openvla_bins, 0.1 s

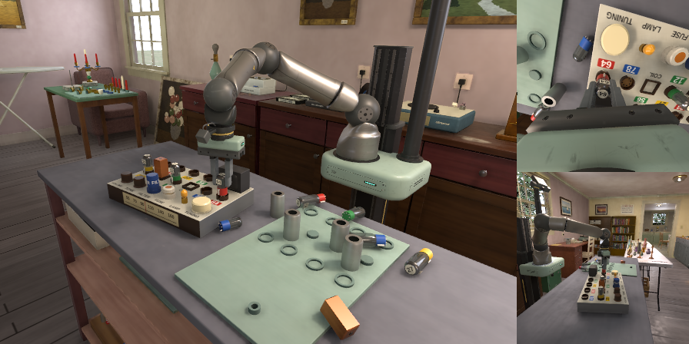R -95 23 885, -2 92 38, -96 -12 25, 24. Base. Camera 460, 2 -93 -37

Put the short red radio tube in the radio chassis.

128 131 129 128 128 128 3 128 128 128
